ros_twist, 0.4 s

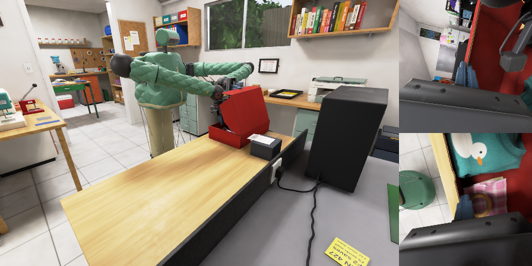R 765 -139 73, 1 31 -95, 100 -2 0, 0. L 837 -75 280, 91 -42 -2, -2 0 -100, 2. Base. Camera 1409 -1026 468, -63 67 -39, 73 68 -2

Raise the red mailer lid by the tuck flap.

right_twist: {linear: {x: 0.000, y: 0.000, z: 0.000}, angular: {x: 0.00, y: 0.00, z: 0.00}}
right_gripper: {position: 0.002}
left_twist: {linear: {x: 0.003, y: 0.000, z: 0.011}, angular: {x: 0.02, y: 0.17, z: 0.00}}
left_gripper: {position: 0.040}
cmd_vel: {linear: {x: 0.000, y: 0.000}, angular: {z: 0.000}}
